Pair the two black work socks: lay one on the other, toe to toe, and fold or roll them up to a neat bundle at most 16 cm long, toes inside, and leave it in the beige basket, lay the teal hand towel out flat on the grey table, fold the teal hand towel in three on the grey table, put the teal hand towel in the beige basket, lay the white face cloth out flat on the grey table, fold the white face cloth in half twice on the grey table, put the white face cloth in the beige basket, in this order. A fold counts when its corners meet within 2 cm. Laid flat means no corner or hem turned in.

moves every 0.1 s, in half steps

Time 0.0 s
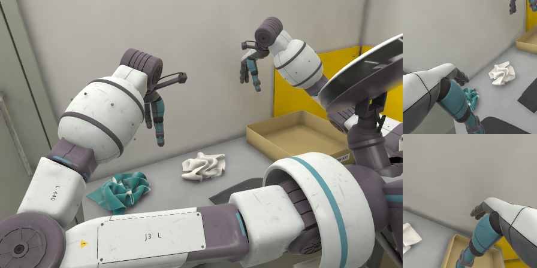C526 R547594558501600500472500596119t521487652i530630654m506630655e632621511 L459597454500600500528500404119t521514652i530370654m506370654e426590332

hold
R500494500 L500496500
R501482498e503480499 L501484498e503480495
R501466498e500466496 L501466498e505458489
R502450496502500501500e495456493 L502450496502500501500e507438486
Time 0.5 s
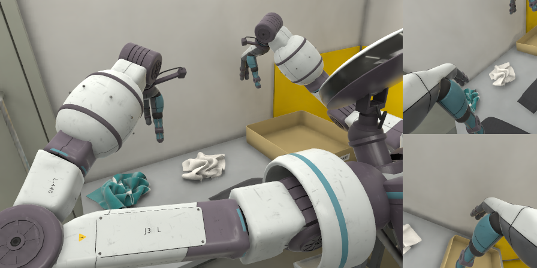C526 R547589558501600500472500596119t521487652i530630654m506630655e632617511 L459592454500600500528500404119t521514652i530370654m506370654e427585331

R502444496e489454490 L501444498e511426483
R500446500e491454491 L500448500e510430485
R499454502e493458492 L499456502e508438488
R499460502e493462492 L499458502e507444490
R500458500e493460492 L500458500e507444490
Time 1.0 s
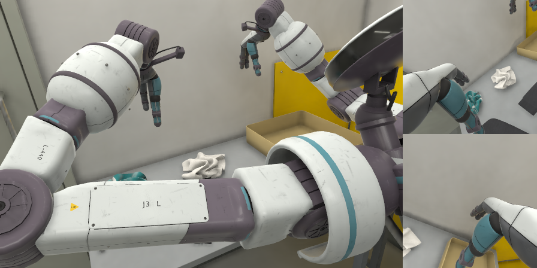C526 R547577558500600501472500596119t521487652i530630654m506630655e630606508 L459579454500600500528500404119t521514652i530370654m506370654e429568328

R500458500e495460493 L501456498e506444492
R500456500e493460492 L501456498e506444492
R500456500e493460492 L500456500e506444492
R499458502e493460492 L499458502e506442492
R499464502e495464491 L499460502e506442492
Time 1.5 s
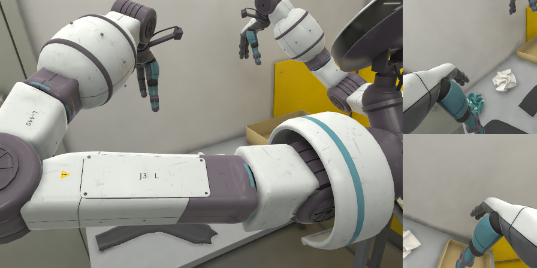C526 R547566558500600501472500596119t521487652i530630654m506630655e628596506 L459568454500600500528500404119t521514652i530370654m506370654e431552325

R499470502e498466490 L499468502e504448493
Re501480494 L499482502
R499498502498500499500 L499496502498500499500
R499506502 L499504502
L499498502500500500500
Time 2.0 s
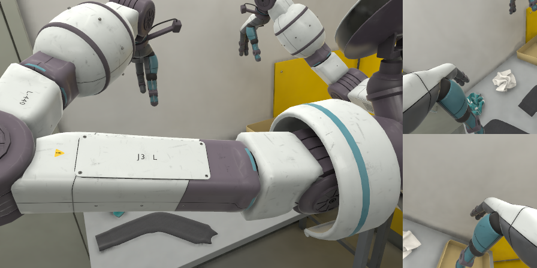C526 R547563558501600500472501596119t521487652i530630654m506630655e628592505 L459566454500600499528499404119t521514652i530370654m506370654e432544324

hold
hold
hold
B499502501
B496506502
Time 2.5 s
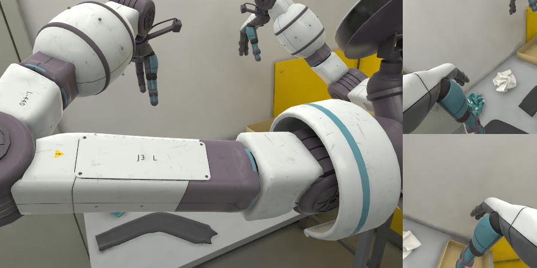C526 R547563558501600500471500596119t521487652i530630654m506630655e628591505 L459565454500600499528499404119t521514652i530370654m506370654e431545324

B492511503
B488516505
B485521507
B483526509
B480529509
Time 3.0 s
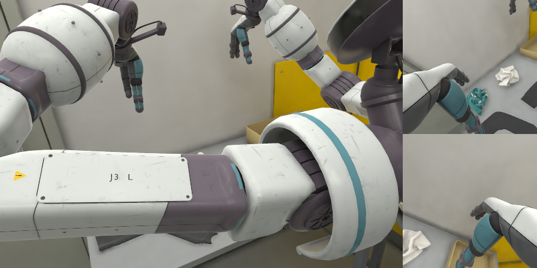C526 R534563547501600500469500595119t521487652i530630654m506630655e618591497 L449565441500600499530499405119t521514652i530370654m506370654e425544313

B478532510
B476535511
B474537512
B473538513
B472539513
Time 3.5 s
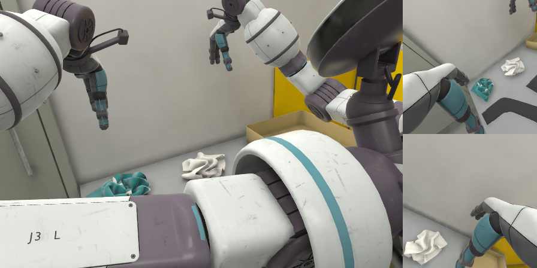C526 R513563527501600500465500594119t521487652i530630654m506630655e599591481 L431565417500600499534499406119t521514652i530370654m506370654e414545289

B472540513
B472540513
B473539513
B474537512
B476535511
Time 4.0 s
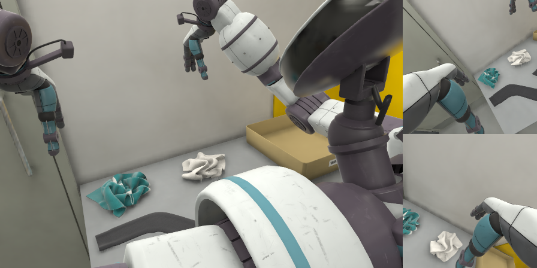C526 R490563503501600500461500592119t521487652i530630654m506630655e578591462 L414565391500600500538500408119t521514652i530370654m506370654e402545261

B478532511
B480528510
B483524508
B486520506
B489516505
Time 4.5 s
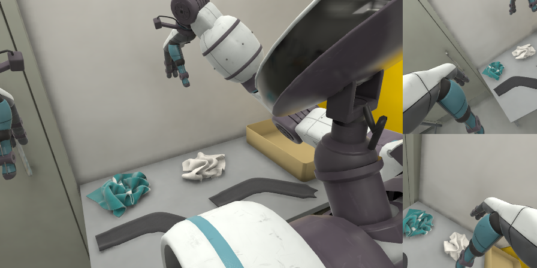C526 R476563488501600500459500591119t521487652i530630654m506630655e565591448 L403565373500600500541500409119t521514652i530370654m506370654e395545242

B492511504
B496506502
hold
hold
hold
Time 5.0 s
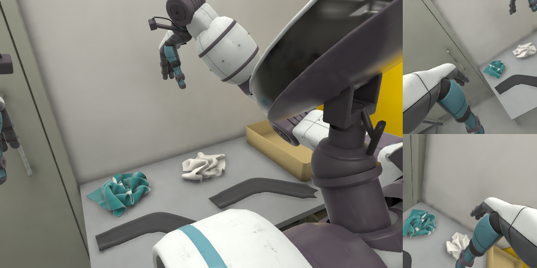C526 R474563486501600500458500591119t521487652i530630654m506630655e562591445 L402565370500600499541499409119t521514652i530370654m506370654e393545238

hold
hold
hold
hold
hold
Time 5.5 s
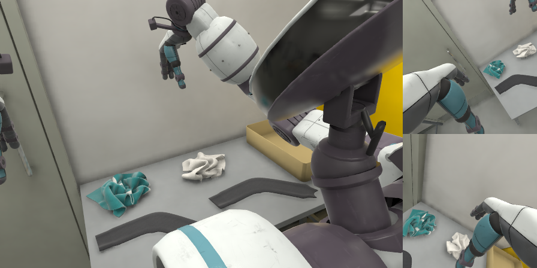C526 R474563485501600500458500591119t521487652i530630654m506630655e562591445 L401565370500600500542499409119t521514652i530370654m506370654e393545238

hold
hold
L496502498
L492506498500502500500
L486510497499504497500
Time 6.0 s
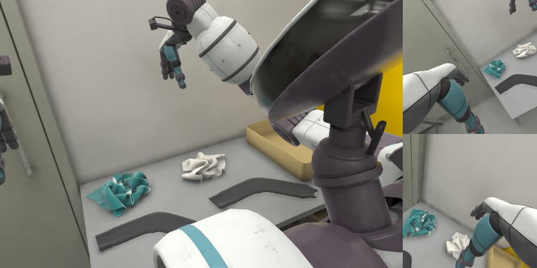C526 R474563485501600500458500591119t521487652i530630654m506630655e562591445 L401566370500600499541499409119t521514652i530370654m506370654e393546238

L479516498497506496500
L472522498497510496500e490536502
L470530498497512496500e488546503
L467534499497514496500e485556508
L464540500497514496500e485558513
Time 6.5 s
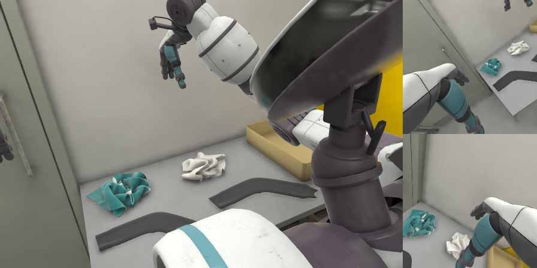C526 R474563485501600500458500591119t521487652i530630654m506630655e562591445 L394573369503600497531496405119t521514652i530370654m506370654e390556239

L462548504497518496500e484568514
L464552509497522496500
L467560513496524494500
L471566519496526494500e482580538
L476572526498530495500e483590548
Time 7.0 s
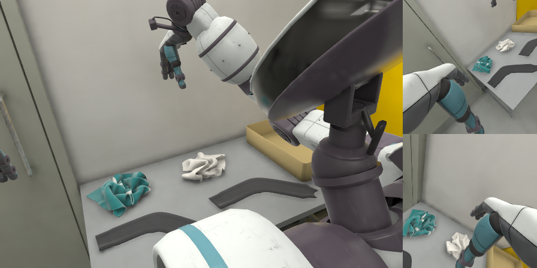C526 R474563485501600500458500591119t521487652i530630654m506630655e562591445 L385587373508600494511493401119t521514652i530370654m506370654e386575245

L483576534499534497500e486586551
L490578539499536497500e488582561
L499578548499538497500e490580571
L506578556499540497500e493582579
L514578562501542498500e496574581
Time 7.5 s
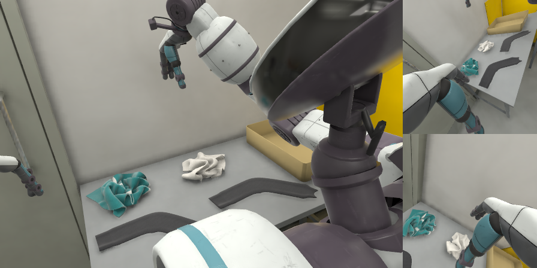C526 R474563485501600500458500591119t521487652i530630654m506630655e562591445 L385607384508599491478493403119t521514652i530370654m506370654e383596261

L523574567503542499500e500566582
L530568570504544500500e503560586
L537562574504544500500e505554589
L542558574506544501500e508548588
L546552574506542501500e511540588
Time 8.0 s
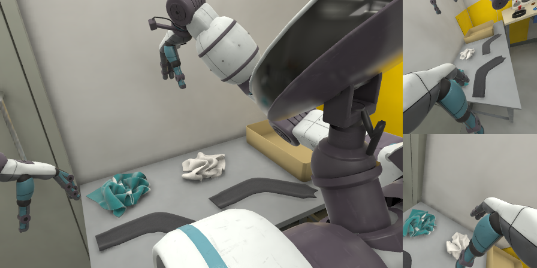C526 R474563486501600500458500591119t521487652i530630654m506630655e562591445 L393624402505600492442497418119t521514652i530370654m506370654e384611283

L550548571505540503500e512534584
L552540568505538503500e514526580
L551534565507536504500e515522574
L547528559508532502500e514516567
L544524551506530501500e515514561
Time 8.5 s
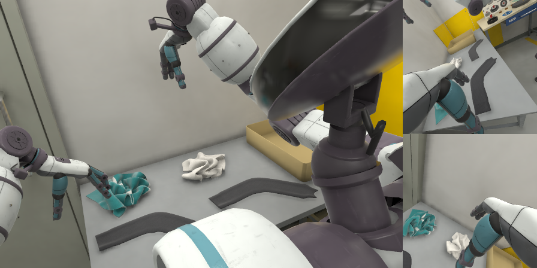C526 R474563486501600500458500591119t521487652i530630654m506630655e562591445 L406633419502600497420499440119t521514652i530370654m506370654e387618304

L539518544505526503500e514510554
L535514537505522503500e511506546
L528512529504516502500
L521508521502512501500
L512502512502508501500
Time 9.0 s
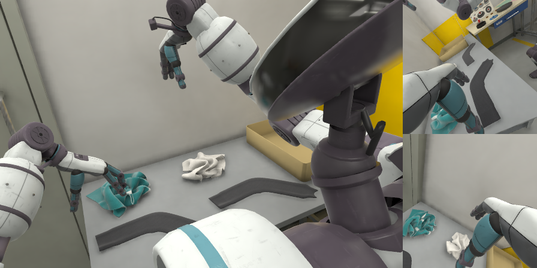C526 R474563486501600500458500591119t521487652i530630654m506630655e562591445 L413636426500600499411500454119t521514652i530370654m506370654e390620315

L506502505
hold
hold
hold
R503522486500496500500t500502501i500498501m500498500e528506507 L500504500t500498501i500502501m500502500
R506544470500490500500t500505501i500494501m500494500e556512512 L500508500t500495501i500506501m500506500
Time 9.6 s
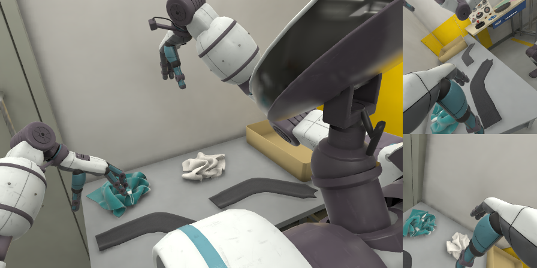C526 R474564485501600500457500590119t521487652i530629654m506630654e563592445 L414636427500600500411500455119t521513652i530371654m506370654e391620316

R511570454500486500500t500509501i500491501m500491500e583518516 L500512500t500491501i500509501m500509500
R512584444499482502500t500510501i500490500m500489500e597516516 L502512501t500490501i500510500m500511500
R514596435497480501500t500511500i500490500m500489500e605514513 L501516498t500489500i500510500m500511500
R513596433497478501500t500511500i500490500m500489500e592520507 L500516500t500489500i500510500m500511500
R513596433497478501500t500511500i500490500m500489500e570542499 L500516500t500489500i500510500m500511500
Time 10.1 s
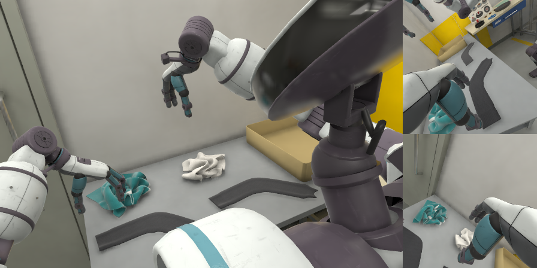C526 R477585471501600502444499583091t522502653i530614655m506615654e586595449 L414640427500600500411500455091t522498653i530386655m506386654e391621315

R510598434496480503500t500511500i500489500m500489500e552564490 L500518500t500489500i500511500m500511500
R511596436496480503500t500511500i500489500m500489500 L499516502t500489500i500511500m500511500
R512596435496480500500t500510500i500489500m500489500 L499516502t500490500i500511500m500511500
R514598435496480498500t500509500i500495500m500495500 L500516500t500491500i500504500m500505500
R512596435497480501500t500502500i500495500m500495500 L500514500t500498500i500505500m500505500
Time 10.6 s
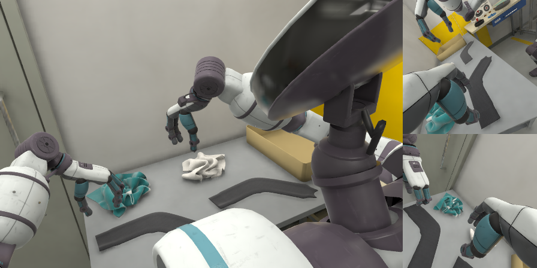C526 R479609455501600501431500572060t522517653i530598655m506599655e597612445 L414644427500600500411500455060t522483653i530402655m506402655e392623314

R514596435499480502500t500502500m500497500 L500516500t500498500m500503500
R512594435499478502500i500498500m500499500e543556476 L501516498i500502500m500501500
R511594436498480499500t500509499i500493499m500497499e541550476 L501516498t500490499i500507499m500503499
R511594436498480499500t500502500i500499500m500499500e536558471 L500516500t500498500i500501500m500501500
R511594436497480501500t500505500i500497500m500497500e532570462 L499516502t500495500i500504500m500503500
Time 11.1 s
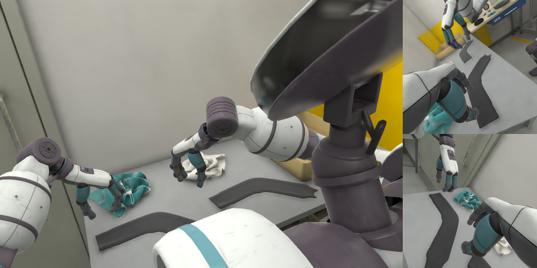C526 R482633438500600501419500558049t522523653i530592654m506595654e607627438 L414648427500600500411500455049t522476653i530408654m506405654e392624313

R512594439497480501500t500497500i500503500m500500501e533568460 L500518500t500503500i500497500m500500501
R510578447500484500500i500502500e529548468 L500512500
R509558460500488500500m500501500 L500510500m500499500
R505534476
hold
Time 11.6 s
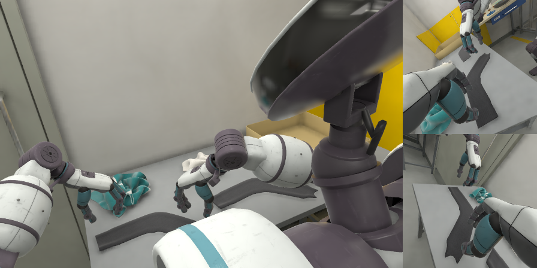C526 R484651427500600500412500548054t521521653i530595655m506595655e614638431 L414651427500600500411500455053t522479653i530405654m506405655e392625313

R499500502500498500500
hold
R500500500
hold
R500510500 L500510500
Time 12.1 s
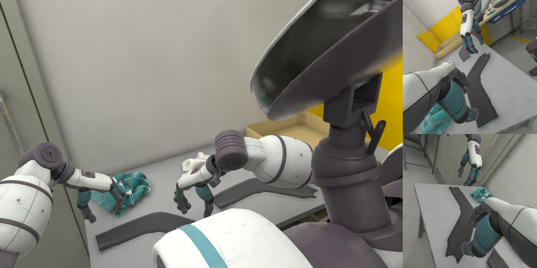C526 R484651427500600500412500547054t521521653i530595655m506595655e614638431 L414651427500600500411500455053t522479653i530405654m506405654e392625313

R502528505 L500530500
R503552508 L502552501
R505568512 L502568501
R505570509 L501570503
R503562504 L502562501
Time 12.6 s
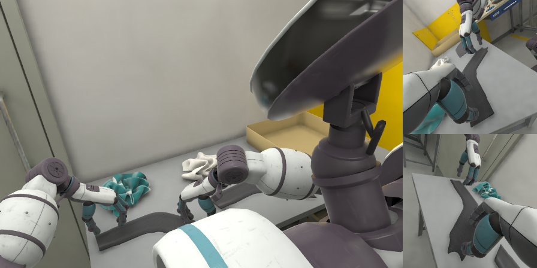C526 R485665429501600500412500547054t521521653i530595655m506595655e618643427 L414665427500600500411500455053t522479653i530405654m506405654e394630311

R500548500 L502546501e504512491
R500534500 L500534500
R500520500e508502497 L500520500
L500510500
hold
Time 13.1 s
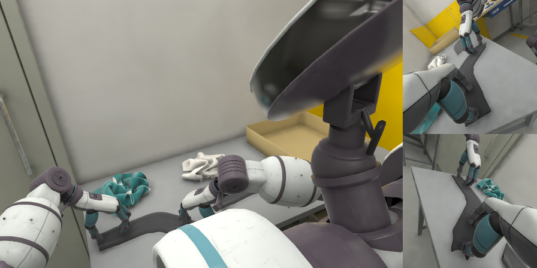C526 R485671429500600500412500547054t521521653i530595655m506595654e620646425 L414671427500600500411500455053t522479653i530405654m506405654e395632310

L500500500
hold
R500502500
R500504500
R500506500
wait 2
Rt500504500i500497500m500497500 L500502500t500496500i500503500m500504500
